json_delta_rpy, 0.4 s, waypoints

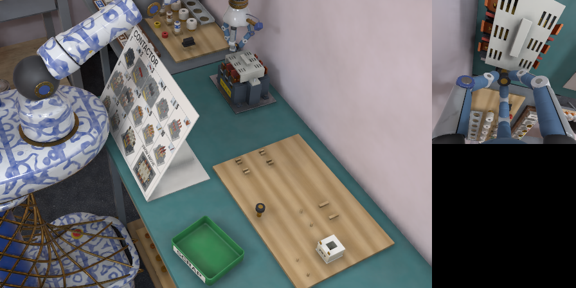R 694 90 988, 1 0 -100, -97 25 -1, 21, tips 0 -18 146, 16 8 147, -16 9 146. Base. Camera -54 -1100 2006, 35 59 -73, 88 -47 4

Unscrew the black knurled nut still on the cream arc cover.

{"arm": {"position": {"x": -0.5, "y": 0.0, "z": -0.3}, "rotation": {"roll": 0.0, "pitch": 0.0, "yaw": -32.8}, "grip": 0.18, "thumb": {"thumb_x": 0.0, "thumb_y": -2.4, "thumb_z": 0.1}, "index": {"index_x": 1.5, "index_y": 1.0, "index_z": 0.3}, "middle": {"middle_x": -2.5, "middle_y": 0.6, "middle_z": 0.2}}}
